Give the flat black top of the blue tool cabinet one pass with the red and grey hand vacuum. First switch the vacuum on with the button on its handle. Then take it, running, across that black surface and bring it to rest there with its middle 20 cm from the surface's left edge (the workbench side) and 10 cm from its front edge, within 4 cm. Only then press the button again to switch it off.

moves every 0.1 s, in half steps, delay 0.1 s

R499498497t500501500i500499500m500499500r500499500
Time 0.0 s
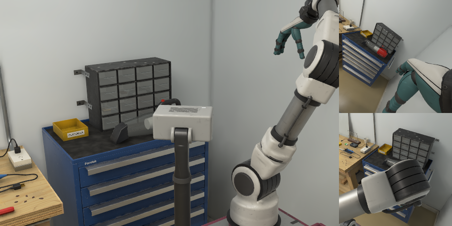C519 R608567601500600500445500584096t515488623i521606624m504606625r487607622e604557497

R492500502t500512501i500488501m500488500r500488500
R480504509t500512501i500486501
R463510521t500514501i500487500m500488500r500489500
R446516536500498500500t500513500i500488500m500488500r500488500
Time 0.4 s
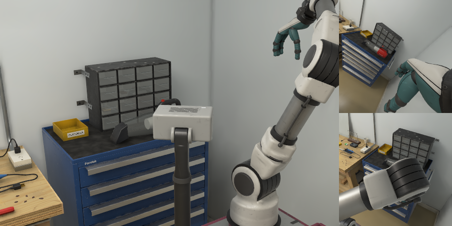C519 R604569604500600500445500584076t515501624i521591625m504594625r488594622e603556498

R428524549t500512500i500488500m500488500r500488500
R419528555t500512500i500488500m500488500r500488500
R414530559502498501500t500504500i500495500m500493500r500494500
R416528558502496501500t500503500i500496500m500495500r500495500
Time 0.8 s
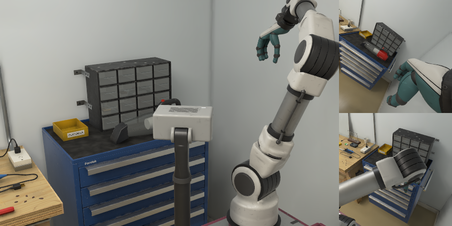C519 R588575616500600500444500583048t515515625i521577625m504579625r488580622e598552505

R414528559t500502500m500496500r500496500
R413530561501498498500t500503500
R414530559503496499500t500503500i500498500
R416528558502496501500t500508499i500495499m500497499
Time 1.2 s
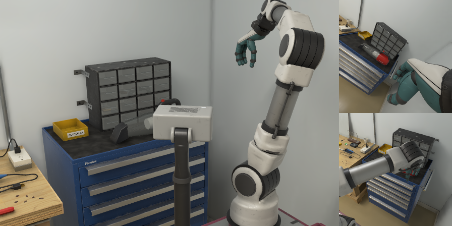C519 R570582630500600500442500582043t515517625i521575625m504575625r488576622e589549516

R414528559502496501500t500501500i500501500m500500499
R414528559m500501500
R414528559500498500500
R412530560500496500500
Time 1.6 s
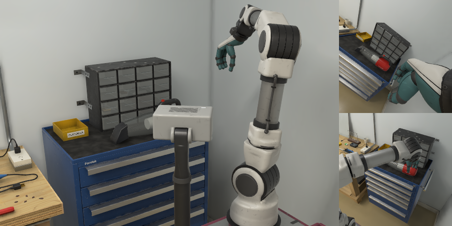C519 R551589643500600499440501580041t515519624i521575625m504575625r488576622e575546529

R417530559502496501500
R418528557
R417528559502498501500
R413530561
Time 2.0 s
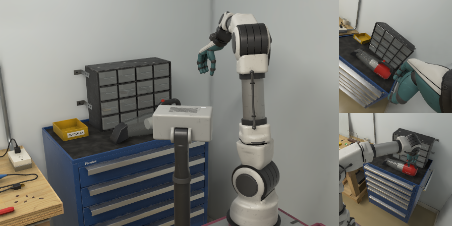C519 R533596657500600500438500579042t515519624i521576625m504576625r488576622e557548542

R416530560500498500500
R416528558e424530563
R413530558502498501500e426536564
R416530558
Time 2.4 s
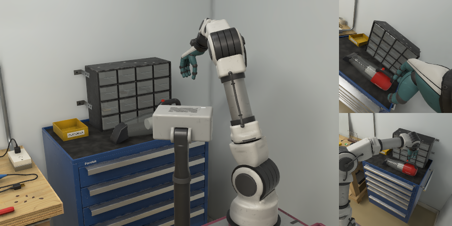C519 R515603670500600499437501578042t515519624i521576625m504576625r488576622e541555556

R416534560
R421536556
R424540551
R433538545
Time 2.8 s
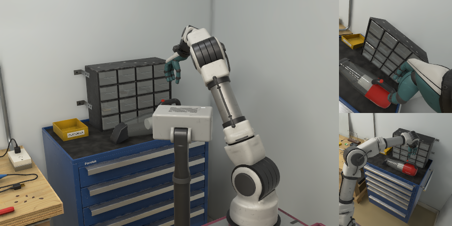C519 R498611683500600499437500578042t515519624i521576625m504576625r488576622e530564570

R447532535
R462526526
R480514513
R491502503
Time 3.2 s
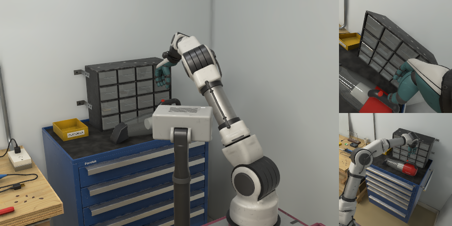C519 R489617690500600500437500578042t515519624i521576625m504576625r488576622e525570576

hold
R500496496
hold
R497502498
R491512499500498500500
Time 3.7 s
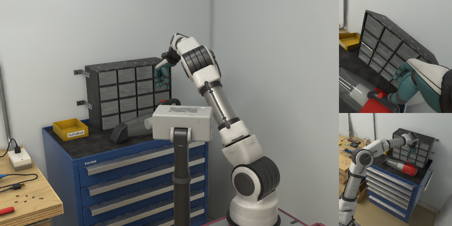C519 R489618690500600500437500578042t515519624i521576625m504576625r488576622e525570577

R484526499
R481534500e481514504
R481538500
R487538499
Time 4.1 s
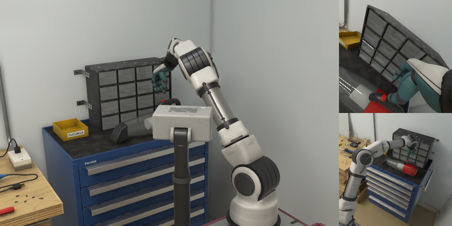C519 R485625691500600500436500577042t515519624i521576625m504576625r488576622e522573577

R494532498
R498526496
R499520497
R499514497
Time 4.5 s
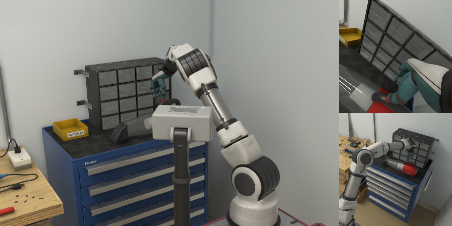C519 R484631691499600500437500577042t515519624i521576625m504576625r488576622e521573578

R499516497
hold
hold
R499502497t501498500
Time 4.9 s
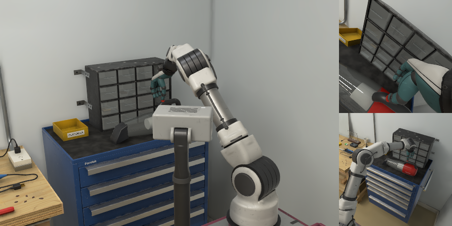C519 R484631691500600499436501577041t515519624i521576625m504576625r488576622e521574578

R504488498t501498501
R523478498
R544476498
R559488497t500501500
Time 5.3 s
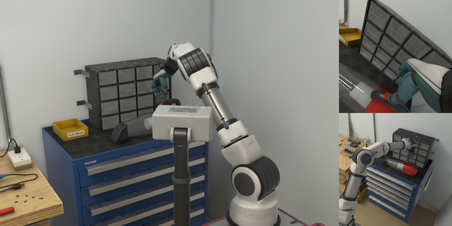C519 R489628691500600500436500577043t515517625i521576625m504576625r488576622e524572578

R554508497
R538528496
R515542495
R502538497e491508506
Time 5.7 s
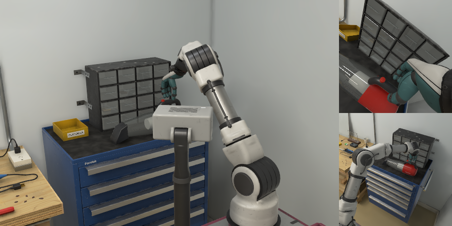C519 R497634691499600500436500577042t516518625i521576625m504576625r488576622e527570577

R501526498501500498500
R499512497
hold
hold
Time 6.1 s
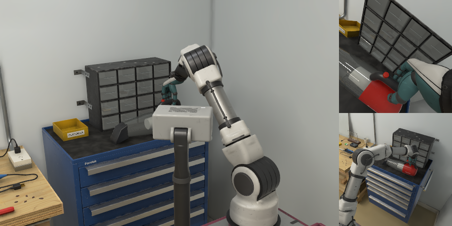C519 R497638691500600500436500577042t516518625i521576625m504576625r488576622e526570578

R499496497
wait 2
R499494494
hold
R499494494
hold
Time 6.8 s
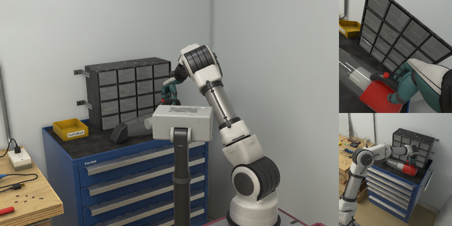C519 R497637690500600500436500577042t516518625i521576625m504576625r488576622e526570577

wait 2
R499496497t499511500i500489500m500490500r500489500
Rt499513500i500488500m500488500r500488500
Rt500513500i500487500m500488500r500487500
Rt501503499i500498500m500500499r500495500
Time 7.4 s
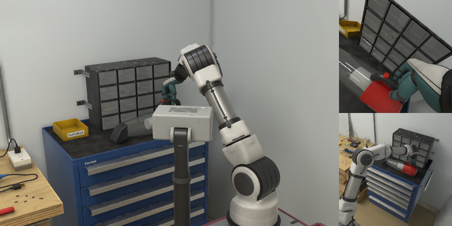C519 R497637691500600500436500577021t515529625i521566626m504565626r487564622e526570577

Rt501511496i500494498m500500499r500497499
Rt502523491i499488495m500497498r500499499
Rt503529487i499484493m500493497r500497499
Rt503528488i499484494r501495498
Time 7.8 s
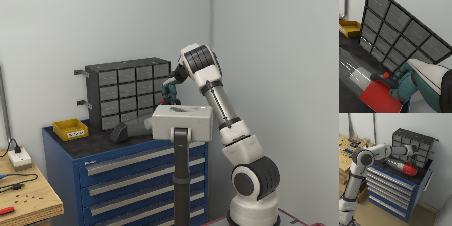C519 R497638690500600500436500577018t515531624i521565625m504565624r487564622e526570577

R496492495t503529488i500481494m500492498
R489490491
R478488483
R464488475m501493497
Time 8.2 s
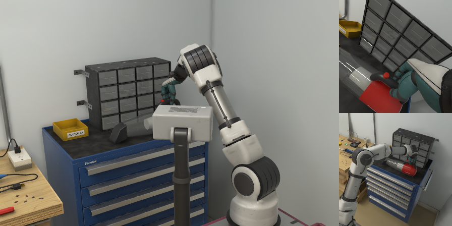C519 R495638689500600500436500577018t515531624i522564625m504564625r488563621e525570576

R455486466
R445488460
R438490456
R431492451e471498464
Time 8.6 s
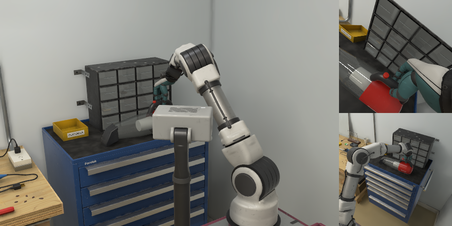C519 R484637682500600500436500577018t516531624i522564625m504564625r488563621e522568570

R431490451
R431492451
R435492453
R440492457
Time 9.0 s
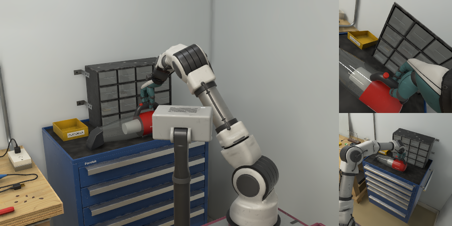C519 R469637672500600500436500577018t516531624i522564625m504564625r488563621e516568563

R448492462
R455494466
R466496476
R478498483
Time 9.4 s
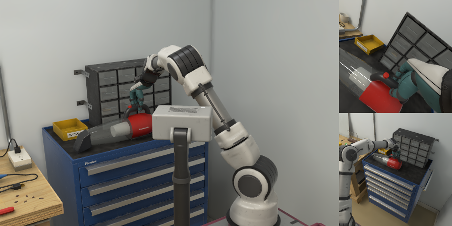C519 R460637666500600500436500577018t516531624i522564625m504564625r488563621e513568558

R488498490
R495496492
hold
hold
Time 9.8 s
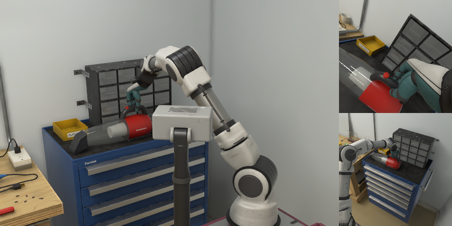C519 R458638664500600500436500577018t516531624i522564625m504564624r488563621e512568558

R499496497t501524491i498485495m500494498r500497499
Rt500509497i499494498m500498499r500499500
Rt500499500i500501500m500501500r500501500
Rt500497500i501503500m500503500r500503500
Rt500496500i501505500m500505500r500505500
Rt500489500i500511500m500511500r500510500
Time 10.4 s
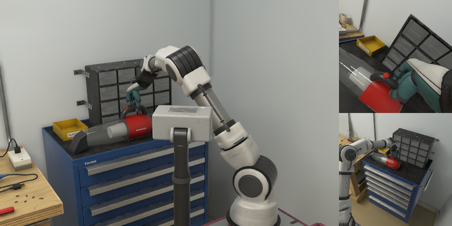C519 R458638664500600500436500577025t515527624i522568625m504567625r488566622e512568558

Ri499508500m500508500r500510500
Rt500494501m500505501
hold
hold
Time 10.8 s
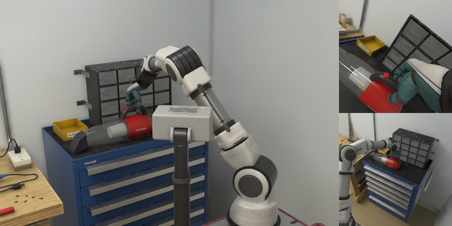C519 R458638664500600500436500577043t515518625i521576625m504576626r488576622e512568558

R499496497
R499488497e494504498
R501476498e495502497
R502460497
R499450497
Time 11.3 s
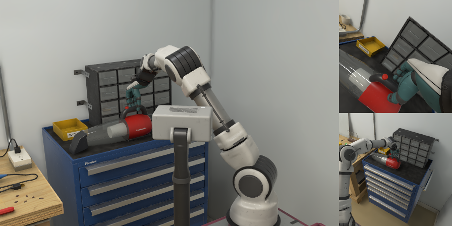C519 R458633664500600500436500577042t515518625i521576625m504576626r488576622e512568557

R485454497
R468464498
R457480496
R453492496
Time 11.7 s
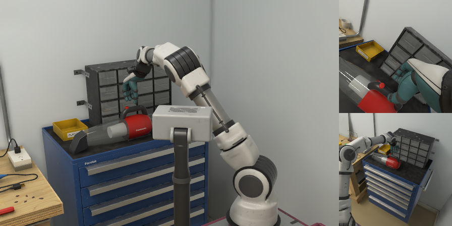C519 R452626664500600500436500577042t515518625i521576625m504576626r488576622e510570557

R460506496
R471514498
R485518497
R497520498
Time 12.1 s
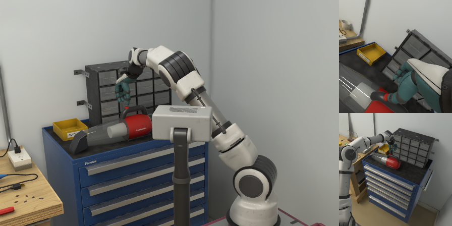C519 R446629664500600500436500577042t515518625i521576625m504576626r488576622e506573559

R501516498
R501512498
R499512497t500500499
hold
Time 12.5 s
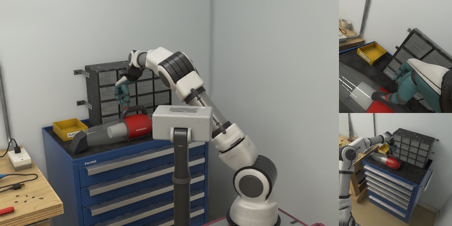C519 R446631664500600500436500577043t515518624i521576625m504576626r488576622e506573559

hold
Rt500501500
R502508497t500496501i500505500m500505500r500505500
R502496497t500481501i500517500m500517500r500516500
R502480497t501465497i500527499m500526500r500526500
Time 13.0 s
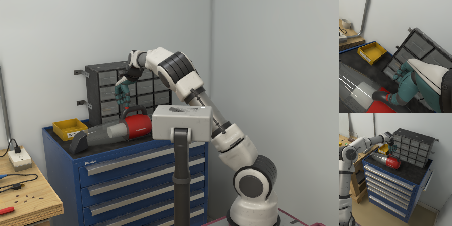C519 R446631664501600499436501577055t515513625i521583626m504583626r488583622e506573559

R504448493t501466494i500523498m500523499e504494493
R509420487t501485497m500514499e510488488
R519414467t500500501r500506500e522472474
R533420448t500505502i500501500r500504500e536458454
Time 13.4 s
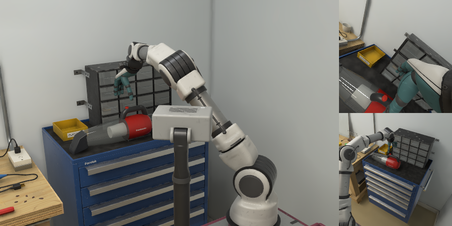C519 R448618661500600500436500577096t516483621i521605624m504606625r488604622e509570555

R544436431e549450439
R551450421t500502501e559446431
R550460423e561452435
R545464429e560460443
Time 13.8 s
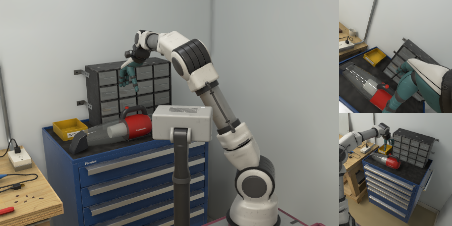C519 R458607646500600500436500577096t515488623i521606624m504606625r488607622e521558541

R536472444
R526480460
R514490478
hold
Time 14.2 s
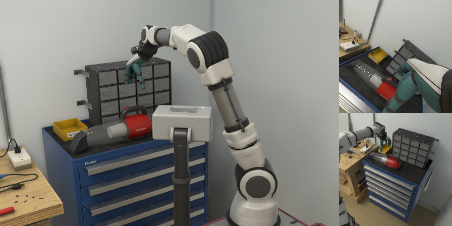C519 R463603637500600500436500577096t515487623i521606624m504606625r488607622e530553534

hold
hold
hold
hold
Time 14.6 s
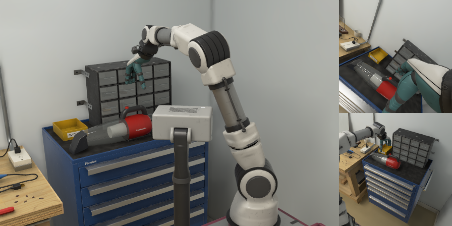C519 R463603637500600500436500577096t515487623i521606624m504606625r488607622e530553534

hold
hold
hold
hold
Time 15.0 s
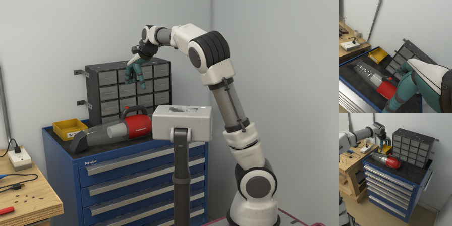C519 R463603637500600500436500577096t515487623i521606624m504606625r488607622e530553534

done
